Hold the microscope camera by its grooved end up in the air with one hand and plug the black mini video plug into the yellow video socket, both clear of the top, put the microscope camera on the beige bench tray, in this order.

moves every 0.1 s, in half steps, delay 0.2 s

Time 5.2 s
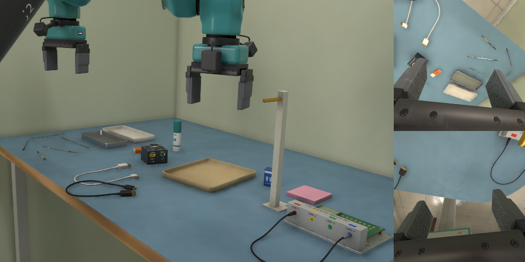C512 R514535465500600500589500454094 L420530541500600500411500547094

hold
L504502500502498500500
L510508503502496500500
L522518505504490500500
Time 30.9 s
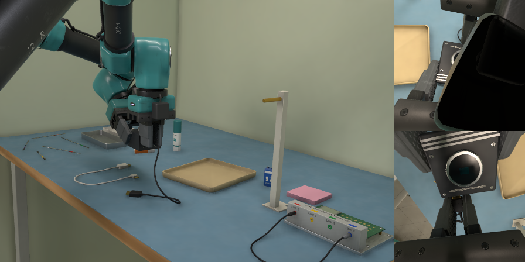C512 R478566500500600500580499559014 L471566517548557434419500441060

R498500504
hold
R498500504
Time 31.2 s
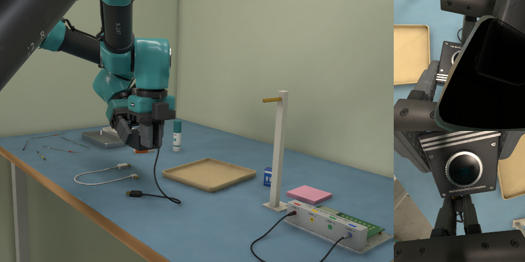C512 R478566501500600501580499559014 L471566517548557434419500441060

R498500504
R498500504500498500500
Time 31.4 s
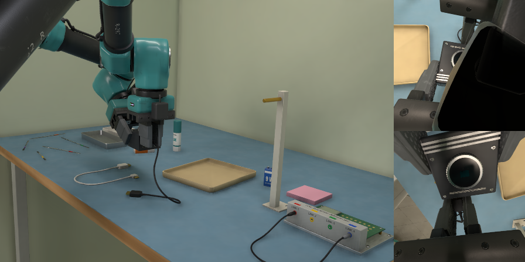C512 R478566501500600500580499560014 L471566517548557434419500441060

R498500504
R495500505
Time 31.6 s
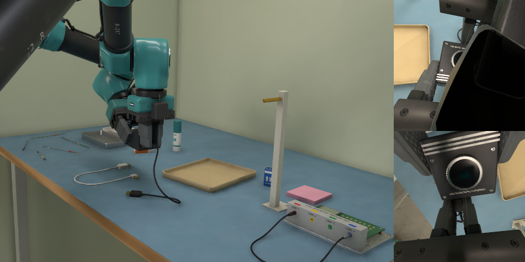C512 R478566501501600500580499560014 L471566517548557434419500441060

R495500507
R495502507502500502500
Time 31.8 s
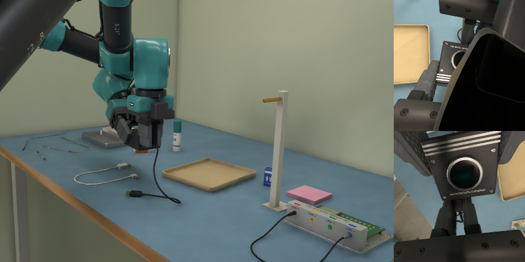C512 R478565501501600500580499560014 L471566517548557434419500441060

R493502509
hold
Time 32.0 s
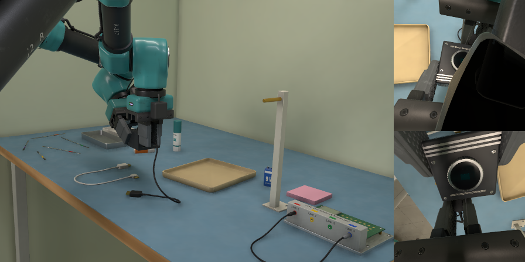C512 R477566502500600500580499560014 L471566517548557434419500441060

hold
hold
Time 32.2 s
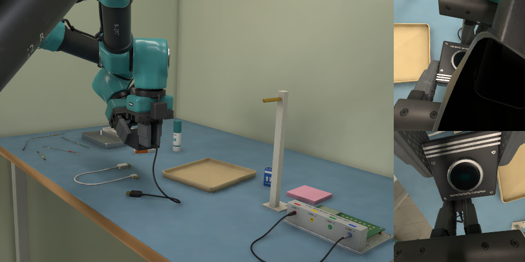C512 R477566502500600501580500560014 L471566518548558434419500441060

hold
R495500507502500500500
R491500511
R490500515504500502500
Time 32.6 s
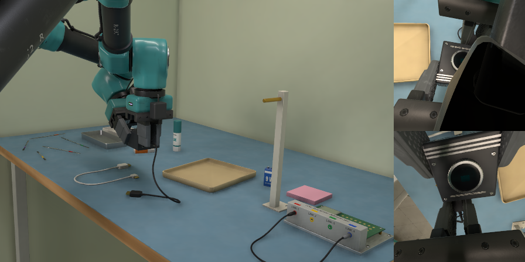C512 R477566503500600501580500560014 L471566518548558434419500441060

R490500515
R490500513
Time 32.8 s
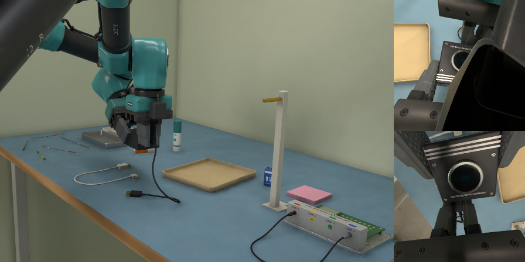C512 R476566503500600501580500560014 L470566518548558434419500441060

R490500513
hold
